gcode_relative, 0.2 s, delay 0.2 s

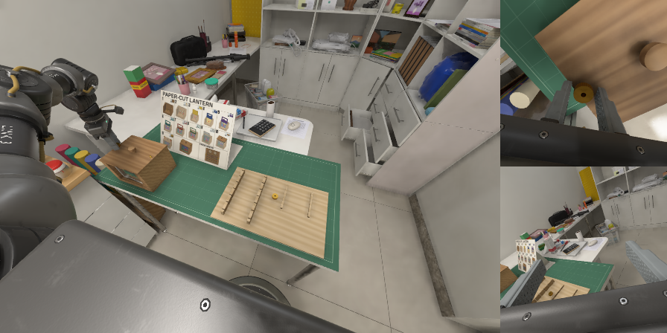R 413 -438 383, 83 56 -7, 54 -83 -15, 110. L 459 743 160, 0 0 -100, -74 -67 0, 33. Base. Head 18 49. Camera 124 24 643, 62 20 -76, 31 -95 0

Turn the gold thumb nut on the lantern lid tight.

T2 G91 G1 X0.0 Y0.0 Z0.0 A0.0 B0.0 C21.9 S33.3
